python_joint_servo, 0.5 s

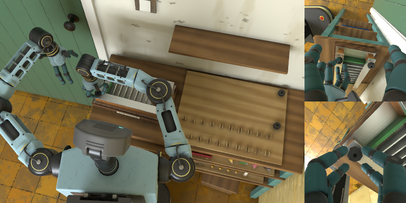R joints 102 -11 -95 64 102 -89 133, 444 130 113, 2 -1 -100, 52 -85 1, 22, tips 18 -20 131, 19 19 131, -19 19 131, -19 -20 131. L joints 105 54 -90 87 -70 95 35, 512 247 185, -1 -24 -97, 100 -1 0, 112, tips 19 66 131, 19 -66 131, -19 -66 131, -19 66 131. Torso joints 576. Base. Camera -209 -183 1409, 43 5 -90, 5 -100 -3
right.servo_j([1.775, -0.194, -1.659, 1.114, 1.787, -1.545, 2.321])
right.gripper.move(0.022)
right.move_thumb(0.018, -0.020, 0.131)
right.move_index(0.019, 0.019, 0.131)
right.move_middle(-0.019, 0.019, 0.131)
right.move_ring(-0.019, -0.020, 0.131)
left.servo_j([1.829, 0.938, -1.568, 1.515, -1.225, 1.652, 0.610])
left.gripper.move(0.112)
left.move_thumb(0.019, 0.066, 0.131)
left.move_index(0.019, -0.066, 0.131)
left.move_middle(-0.019, -0.066, 0.131)
left.move_ring(-0.019, 0.066, 0.131)
torso.move(0.576)
base.move(0.000, 0.000, 0.000)

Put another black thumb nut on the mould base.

right.servo_j([1.798, -0.199, -1.633, 1.094, 1.800, -1.578, 2.311])
right.move_thumb(0.018, -0.019, 0.132)
